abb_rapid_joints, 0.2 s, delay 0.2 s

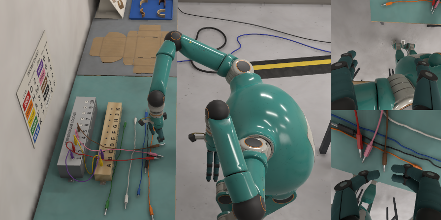R joints 123 53 -100 113 -80 68 -34, 435 -78 65, 0 -1 -100, 43 -90 1, 23, tips 0 -21 130, 12 19 130, -12 19 131. L joints 115 106 -32 132 -33 115 -17, 224 291 351, 0 -1 -100, 0 -100 1, 126, tips 0 75 145, 12 -74 147, -12 -74 147. Torso joints 414. Base. Camera 348 1209 1449, 3 -73 -69, -100 -4 0
T_ROB_R: MoveAbsJ [123.5,52.8,-100.5,112.8,-80.2,67.7,-33.7], vmax, fine, tool0;
T_ROB_R: g_MoveTo 22.6;
T_ROB_R: Set_thumb [0.0,-20.8,129.6];
T_ROB_R: Set_index [11.5,18.8,130.3];
T_ROB_R: Set_middle [-11.5,19.0,130.6];
T_ROB_L: MoveAbsJ [115.2,106.4,-32.2,131.9,-32.9,115.4,-17.3], vmax, fine, tool0;
T_ROB_L: g_MoveTo 126.1;
T_ROB_L: Set_thumb [0.0,75.1,145.4];
T_ROB_L: Set_index [11.5,-74.1,146.5];
T_ROB_L: Set_middle [-11.5,-74.1,146.5];
Set_torso [413.5];
Set_base [0.0,0.0,0.0];

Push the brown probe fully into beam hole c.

T_ROB_R: MoveAbsJ [123.9,52.6,-101.2,110.9,-79.1,66.8,-17.1], vmax, fine, tool0;
T_ROB_R: g_MoveTo 22.5;
T_ROB_R: Set_thumb [0.0,-21.5,129.7];
T_ROB_R: Set_index [11.5,19.2,130.4];
T_ROB_R: Set_middle [-11.5,18.9,130.6];
T_ROB_L: MoveAbsJ [115.3,106.4,-32.2,131.9,-32.8,115.5,-17.2], vmax, fine, tool0;
Set_base [0.0,0.2,0.0];
